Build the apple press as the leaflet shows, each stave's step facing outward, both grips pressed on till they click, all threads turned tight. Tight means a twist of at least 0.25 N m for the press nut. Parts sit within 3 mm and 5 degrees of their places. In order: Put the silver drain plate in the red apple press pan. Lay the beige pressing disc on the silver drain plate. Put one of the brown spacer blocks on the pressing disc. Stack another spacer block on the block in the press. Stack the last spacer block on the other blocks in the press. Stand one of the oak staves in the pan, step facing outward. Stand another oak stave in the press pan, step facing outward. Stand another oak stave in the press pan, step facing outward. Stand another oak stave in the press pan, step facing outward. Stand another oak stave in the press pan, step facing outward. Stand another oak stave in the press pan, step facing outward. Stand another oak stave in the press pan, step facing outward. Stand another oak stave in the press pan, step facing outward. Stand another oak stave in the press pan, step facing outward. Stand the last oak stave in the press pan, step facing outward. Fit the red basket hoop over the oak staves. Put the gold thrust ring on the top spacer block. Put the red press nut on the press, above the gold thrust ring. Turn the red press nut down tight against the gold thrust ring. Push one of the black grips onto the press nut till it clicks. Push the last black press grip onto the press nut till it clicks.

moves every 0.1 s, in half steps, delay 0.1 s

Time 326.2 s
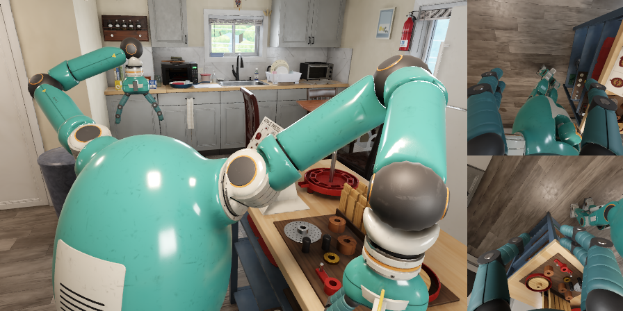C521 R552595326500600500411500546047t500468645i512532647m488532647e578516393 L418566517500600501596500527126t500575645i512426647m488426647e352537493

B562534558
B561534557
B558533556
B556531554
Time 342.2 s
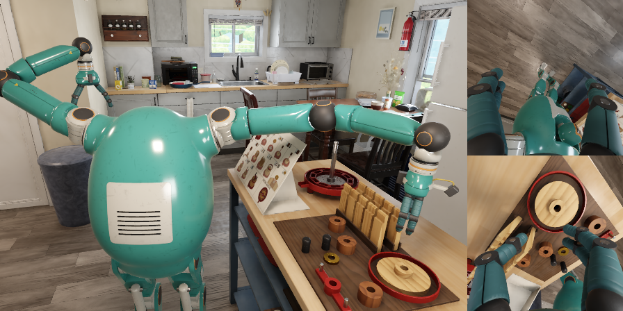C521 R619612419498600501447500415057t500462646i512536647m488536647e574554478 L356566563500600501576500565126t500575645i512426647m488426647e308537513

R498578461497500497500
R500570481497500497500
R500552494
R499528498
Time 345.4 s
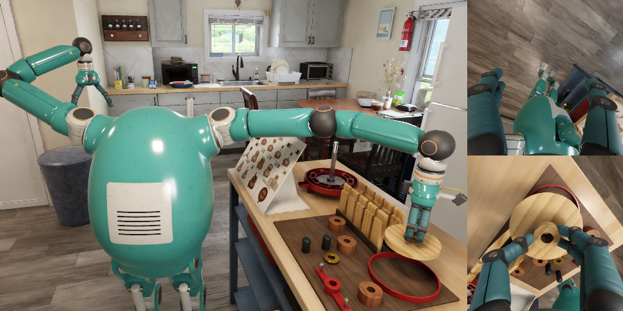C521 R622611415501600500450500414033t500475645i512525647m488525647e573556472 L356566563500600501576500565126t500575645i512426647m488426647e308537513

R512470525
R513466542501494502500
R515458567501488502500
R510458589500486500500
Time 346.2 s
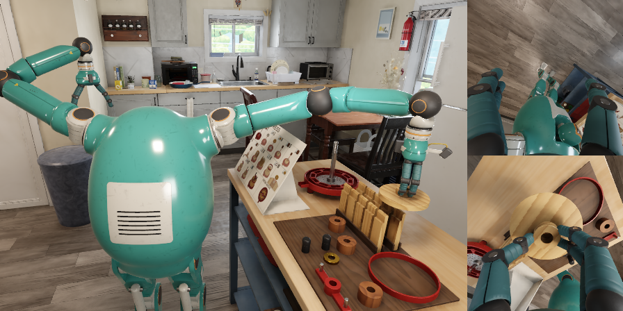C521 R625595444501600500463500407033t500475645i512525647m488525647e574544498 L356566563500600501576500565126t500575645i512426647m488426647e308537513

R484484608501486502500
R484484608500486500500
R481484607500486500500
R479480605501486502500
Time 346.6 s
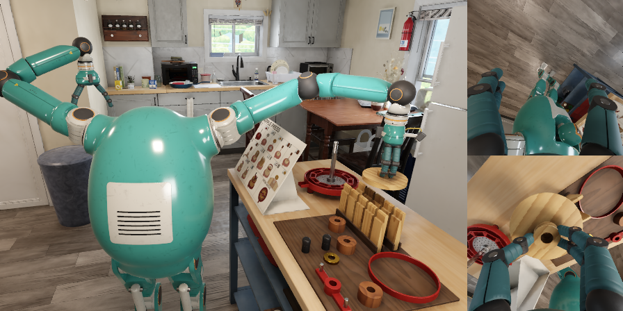C521 R622592468501600500472500404033t500475645i512525647m488525647e567536519 L356566563500600501576500565126t500575645i512426647m488426647e308537513

R476478602501488502500
R469476602501488502500
R465474601500486500500
R460470599500486500500
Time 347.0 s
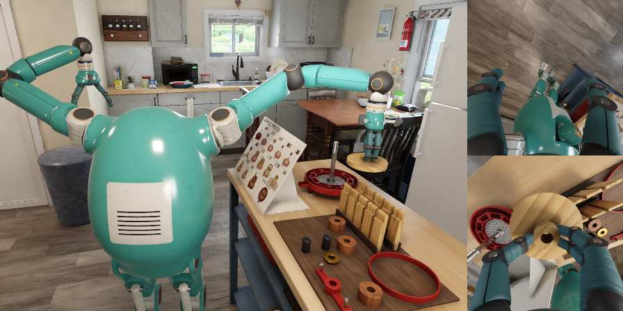C521 R616587490500600500482500402033t500475645i512525647m488525647e557531535 L356566563500600501576500565126t500575645i512426647m488426647e308537513

R456470592501488502500
R454472588501488502500
R458478580500488500500
R469492560500492500500
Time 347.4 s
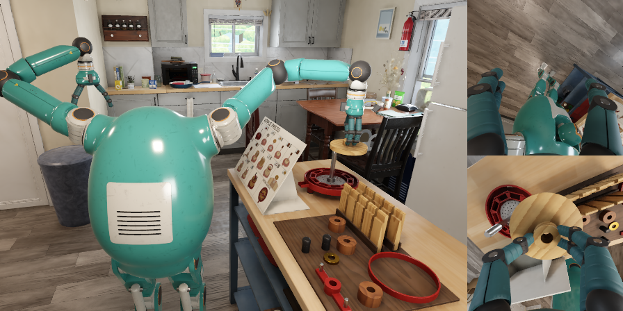C521 R607581511500600500492500400033t500475645i512525647m488525647e543528549 L356566563500600501576500565126t500575645i512426647m488426647e308537513

R479504538501494502500
R491506518
hold
R500500500t500528488
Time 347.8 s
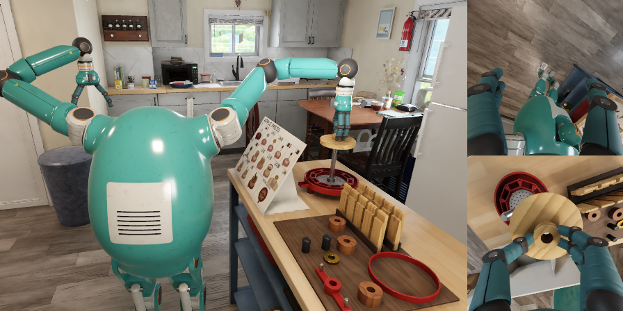C521 R602581520500600500497500400033t500475645i512525647m488525647e536528554 L356566563500600501576500565126t500575645i512426647m488426647e308537513

hold
hold
hold
R505498517
R512500538
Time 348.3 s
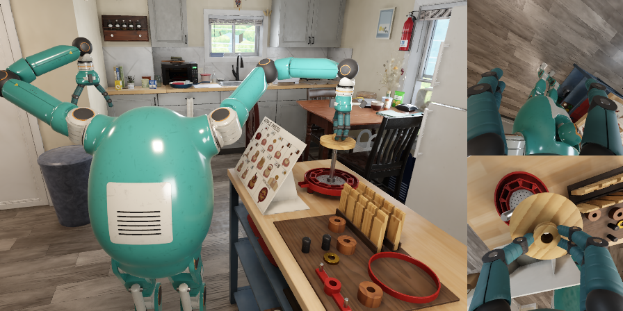C521 R602581520500600500497500400033t500475645i512525647m488525647e536528554 L356566563500600501576500565126t500575645i512426647m488426647e308537513

R517500562
R521500573497500499500
R520502569
R516502558
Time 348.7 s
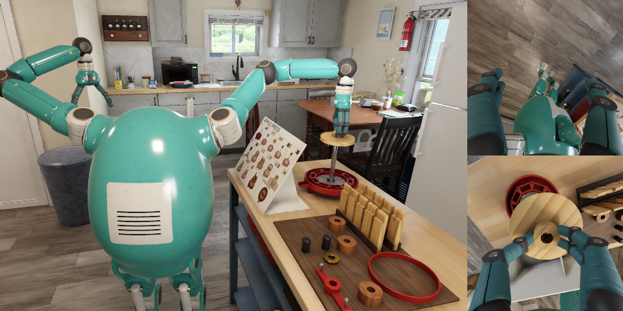C521 R605581532500600499497499400033t500475645i512525647m488525647e535530557 L356566563500600501576500565126t500575645i512426647m488426647e308537513

R510506539500500500500
R507510521
R502514508
R500516500
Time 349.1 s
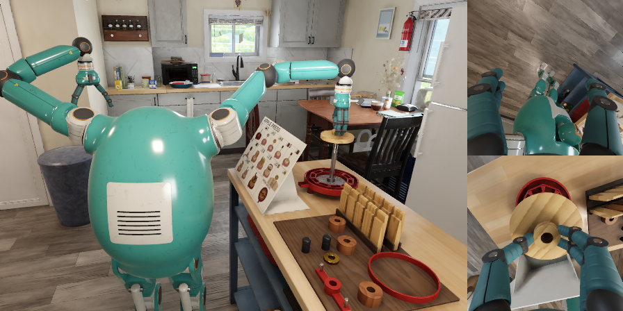C521 R608583542500600498497498400033t500475645i512525647m488525647e536533558 L356566563500600501576500565126t500575645i512426647m488426647e308537513

R500516500
R500514500
R500508500
hold
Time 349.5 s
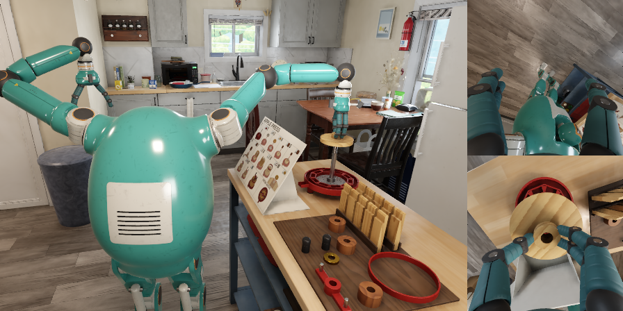C521 R608586542500600498497498400033t500475645i512525647m488525647e536534558 L356566563500600501576500565126t500575645i512426647m488426647e308537513

hold
R500514500
R500532500499500504500
R503546501500500515500
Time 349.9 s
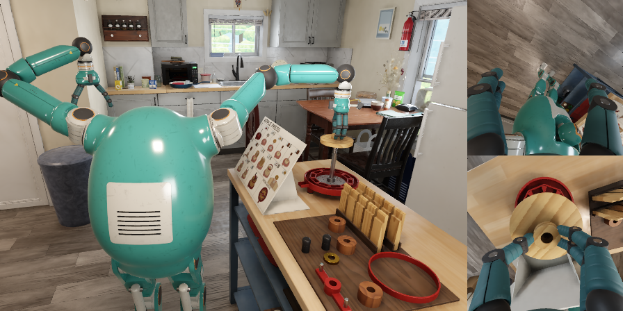C521 R608588542500600498497498400033t500475645i512525647m488525647e536535559 L356566563500600501576500565126t500575645i512426647m488426647e308537513

R504552501502500525500
R506558498501500531500
R506558498501500535500
R504556499503500535500
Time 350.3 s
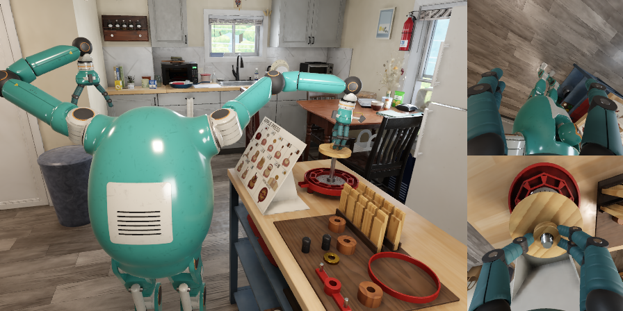C521 R608599542484599499498498400033t500475645i512525646m488525647e545540555 L356566563500600501576500565126t500575645i512426647m488426647e308537513

R504556499501500531500
R504560499502500520500
R502566499
R500566500501502502500
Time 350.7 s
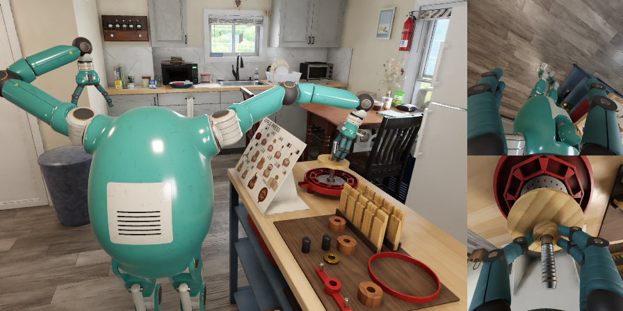C521 R609612542463593499498498400033t500475645i512525646m488525647e557549547 L356566563500600501576500565126t500575645i512426647m488426647e308537513

R500562500
R502544499
R502524499
hold
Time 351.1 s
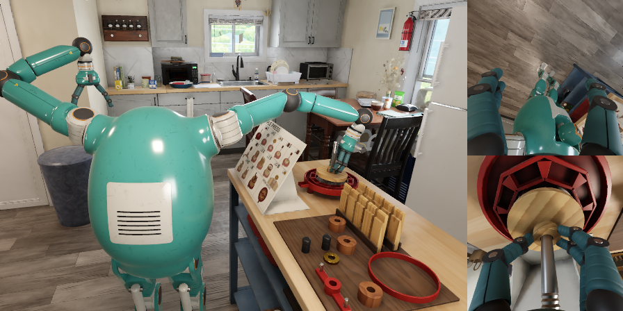C521 R609625542462592499497498400033t500475645i512525646m488525647e558555547 L356566563500600501576500565126t500575645i512426647m488426647e308537513

R500504500
hold
hold
Rt500522492i500481494m500480493
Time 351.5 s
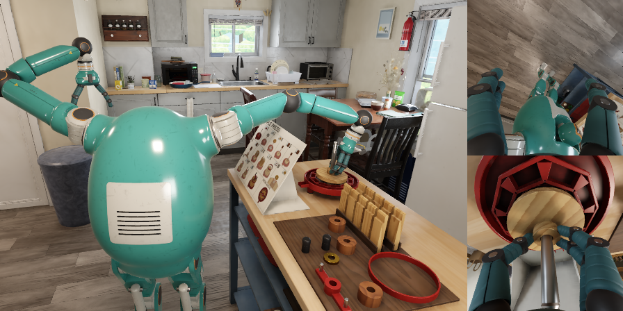C521 R609626542462593500497498400034t500475645i512525646m488525647e558556547 L356566563500600501576500565126t500575645i512426647m488426647e308537513

Rt500508498i500493499m500493498
Rt500499500i500501500m500501500
Rt500498500i500502500m500502500
Rt500498500i500503500m500503500
hold
Ri500501500
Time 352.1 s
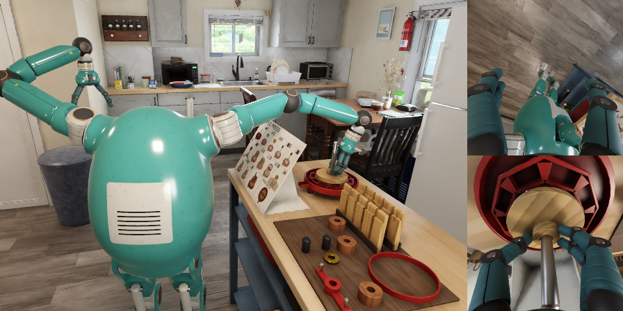C521 R609626542462592500497499400039t500472645i512528646m488528647e558556547 L356566563500600500576500565126t500575645i512426647m488426647e308537513

Ri500499500
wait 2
R500482500t500493500i500507501m500508500
R501466497t500492500
R508456487499504498500i500507500
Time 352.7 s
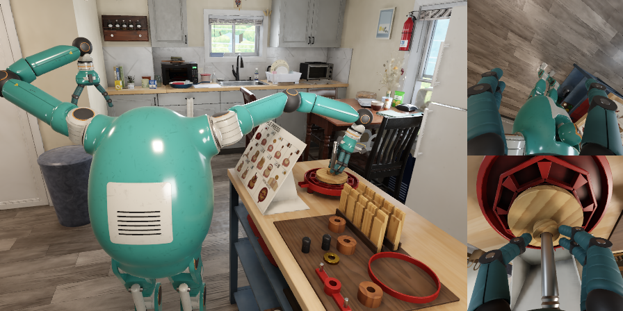C521 R609623542462592500497499400047t500468645i512531646m488532647e558555547 L356566563500600501576500565126t500575645i512426647m488426647e308537513

R515456474499506496500i500503500m500502499
R519460467501508496500t500493500i500507500m500506499
R519464467501510496500
R517470467499510496500m500505500
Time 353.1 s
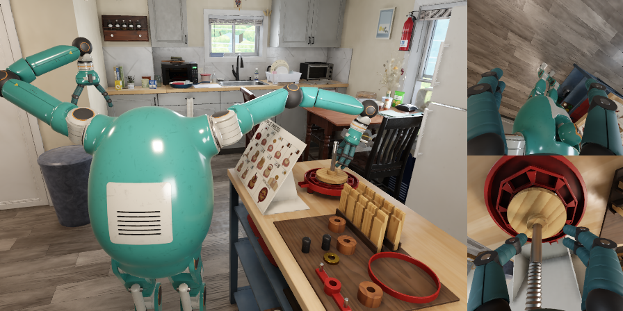C521 R612614536465593502492499400060t500461645i512538647m488538646e559551544 L356566563500600501576500565126t500575645i512426647m488426647e308537513

R513476462499510496500
R507476437499516492500
R497474413499520490500i500501500
R482480399498522488500
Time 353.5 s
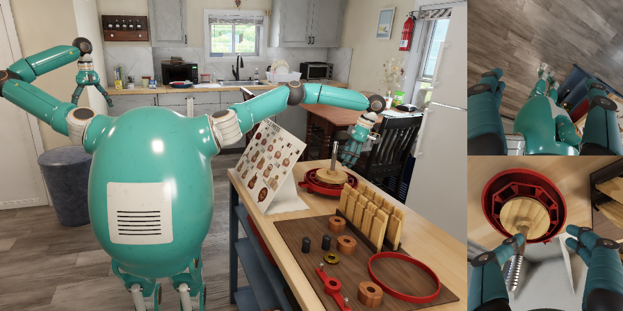C521 R615608525470595505482499402067t500458645i512541647m488541646e561547541 L356566563500600500576500565126t500575645i512426647m488426647e308537513

R469492395496522489500
R463498396497522490500
R461500397495522491500e505500494
R461500397495522491500e509504489
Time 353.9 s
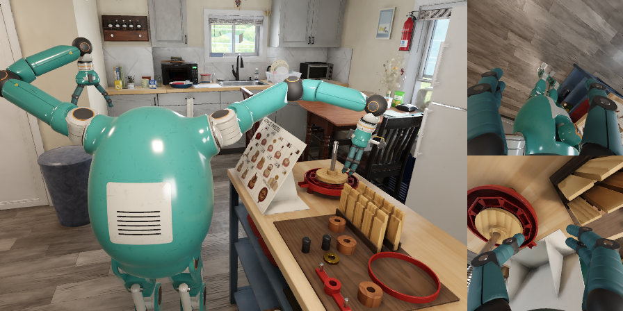C521 R608607502479597508465500406067t500458645i512541647m488541647e560543540 L356566563500600500576500565126t500575645i512426647m488426647e308537513

R461500397495522491500
R463504396495522491500
R465510398493522490500
R468516399493520490500
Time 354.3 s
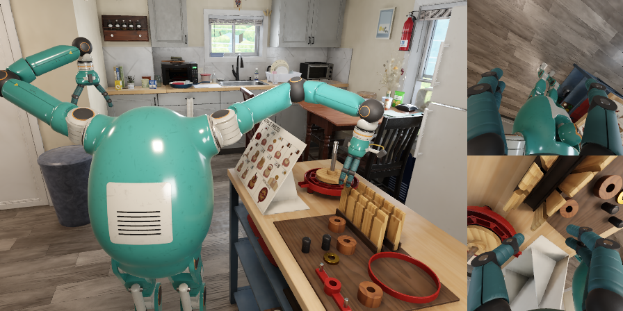C521 R600607479487599507450500414067t500458645i512541647m488541647e563543535 L356566563500600501576500565126t500575645i512426647m488426647e308537513

R470520400493520492500
R478524411494520494500
R485524427494516494500
R489518451496510495500
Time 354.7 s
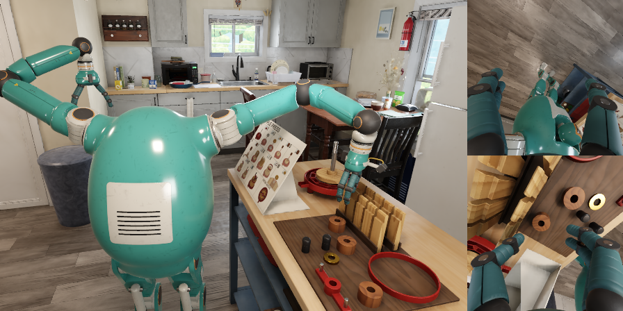C521 R595612459494600504437500422067t500458645i512541647m488541647e568544525 L356566563500600501576500565126t500575645i512426647m488426647e308537513

R493516464497508497500
R492528454497510497500
R489542438494514495500
R490548442496512495500
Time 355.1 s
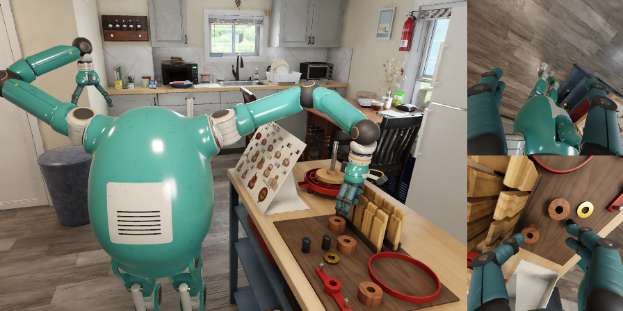C521 R592617448498600502431500427067t500458645i512541647m488541647e571544518 L356566563500600500576500565126t500575645i512426647m488426647e308537513

R493548458497508497500
R497544478497504497500
R497538490497502499500
R497522497
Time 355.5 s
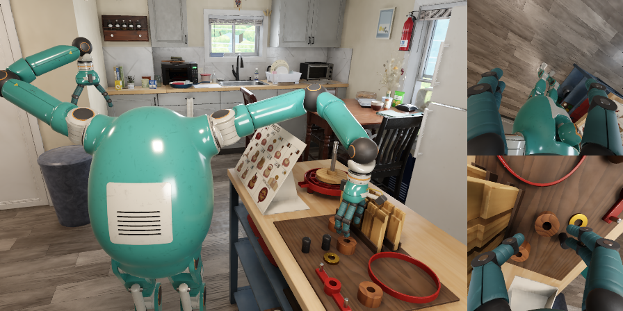C521 R591628440500600501427501431067t500458645i512541647m488541647e573546509 L356566563500600501576500565126t500575645i512426647m488426647e308537513

hold
hold
hold
hold
R500514500500502500500
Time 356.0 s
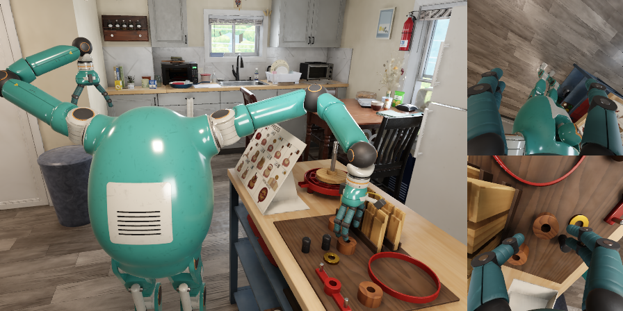C521 R591629440500600500427500431067t500458645i512541647m488541647e574546508 L356566563500600501576500565126t500575645i512426647m488426647e308537513

R500530500
R501542502
R500546500t500504500i500496500m500496500
R500540500t500505500i500495500m500495500
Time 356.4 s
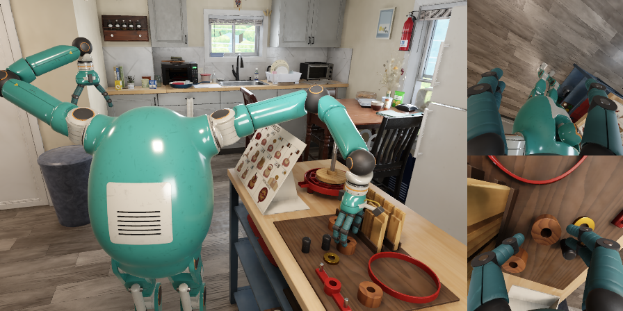C521 R591636440500600500427500432067t500458645i512541647m488541647e574546506 L356566563500600501576500565126t500575645i512426647m488426647e308537513

R500526500t500505500i500495500m500495500
R500512500t500505500i500495500m500495500
Rt500505500i500495500m500495500
Rt500505500i500495500m500495500
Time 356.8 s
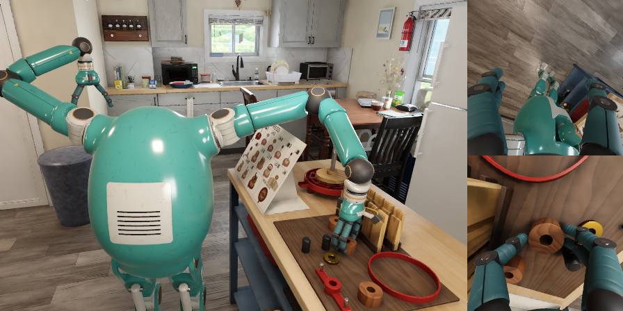C521 R591641440500600500427500432055t500464645i512535647m488535647e574547503 L356566563500600501576500565126t500575645i512426647m488426647e308537513

Rt500505500i500495500m500495500
Rt500505500i500495500m500495500
Rt500500501i500499500m500495500
Rt500506499i500495499m500496499
Rt500518495i500487497m500488497
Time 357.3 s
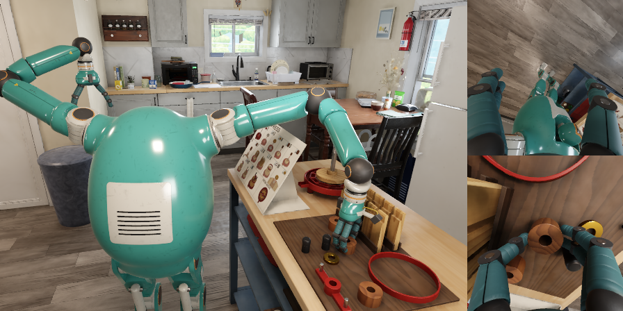C521 R591641440500600500427500432047t500467646i512531647m488530647e574547503 L356566563500600501576500565126t500575645i512426647m488426647e308537513

R500498500t500529489i500479494m500480494
R500484500t500530488i500477493m500477493
R500466500t500530488i500476492m500475492
R500456506t500529489i500476493
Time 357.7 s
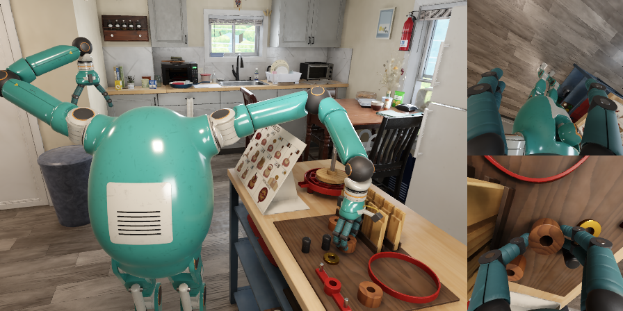C521 R591639440500600500427500432043t500471645i512530646m488530646e574547504 L356566563500600501576500565126t500575645i512426647m488426647e308537513

R500452515
R503448524
R507446536
R511440553e483498566
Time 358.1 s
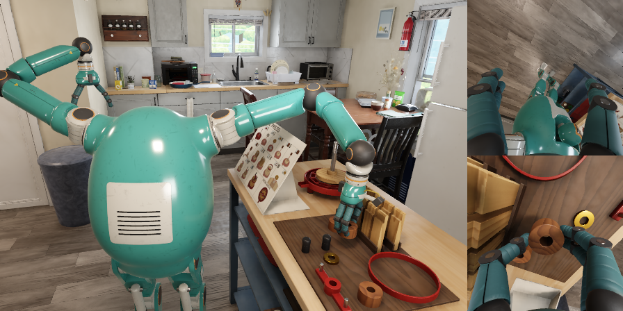C521 R592628444500600500427500432042t500471645i512530646m488530646e573545511 L356566563500600501576500565126t500575645i512426647m488426647e308537513

R512432572
R513432582
R515434586
R515436586
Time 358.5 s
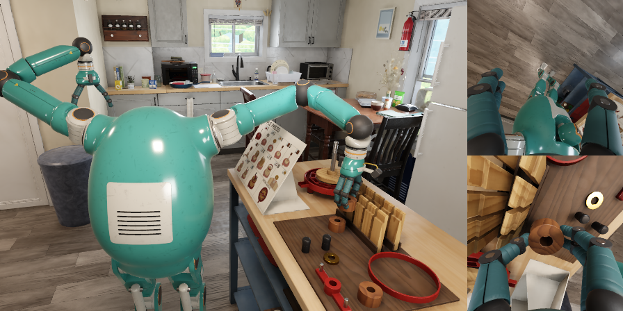C521 R594613460500600500427500432042t500471645i512530646m488530646e568544526 L356566563500600501576500565126t500575645i512426647m488426647e308537513

R514436584
R514436584
R515438588
R516444591
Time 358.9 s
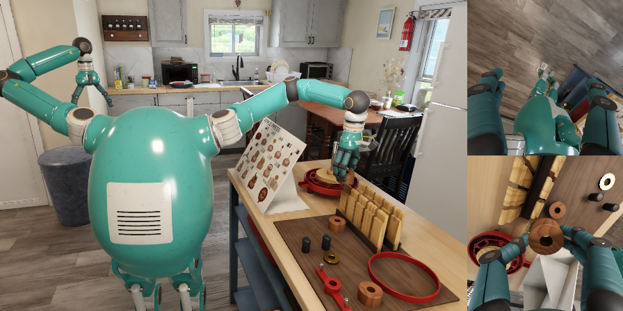C521 R597599479500600500427500432042t500471645i512530646m488530646e559543541 L356566563500600501576500565126t500575645i512426647m488426647e308537513

R518450595
R518458597
R517466600
R518474603e456486533
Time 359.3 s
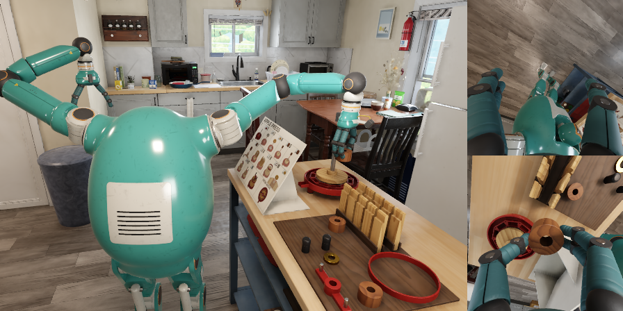C521 R601589500500600500427500432042t500471645i512530646m488530646e550542551 L356566563500600501576500565126t500575645i512426647m488426647e308537513

R519478605e458480526
R519480605500498500500
R518484601e469488516
R516488598e473478508
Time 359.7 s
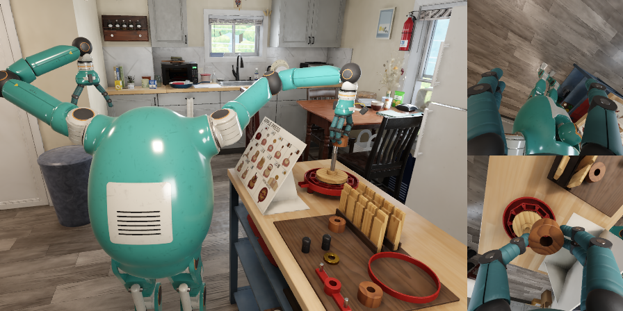C521 R605584523500600499427500431042t500471645i512530646m488530646e542540557 L356566563500600501576500565126t500575645i512426647m488426647e308537513

R515492588
R510504566
R507512542
R504510520
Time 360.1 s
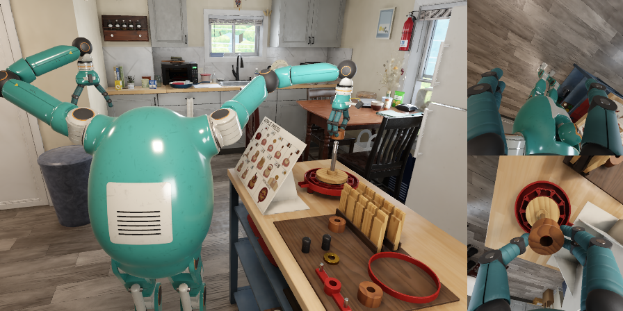C521 R608584540500600499427500431042t500471645i512530646m488530646e537538559 L356566563500600500576500565126t500575645i512426647m488426647e308537513

hold
hold
hold
hold
R502506499
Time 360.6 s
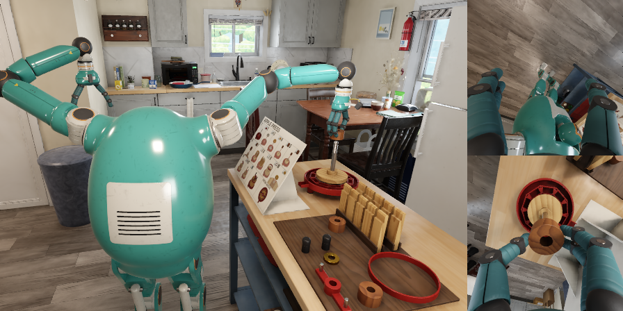C521 R608585541500600500427500431042t500471645i512530646m488530646e537539560 L356566563500600501576500565126t500575645i512426647m488426647e308537513

R502512499
R502516499
R501518502503500501500
R501520502
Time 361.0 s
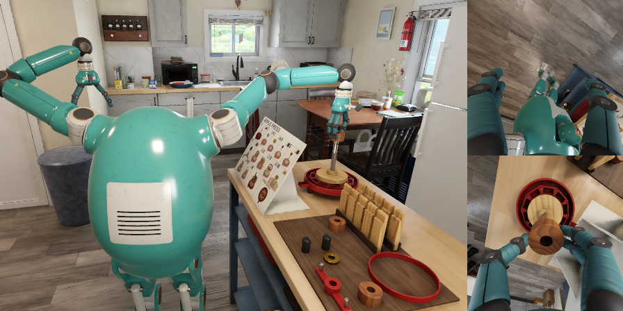C521 R608587541500600500427500431042t500471645i512530646m488530646e537540560 L356566563500600501576500565126t500575645i512426647m488426647e308537513

R500524500
R499534498503500503500
R501546497509500508500
R503548497515500514500
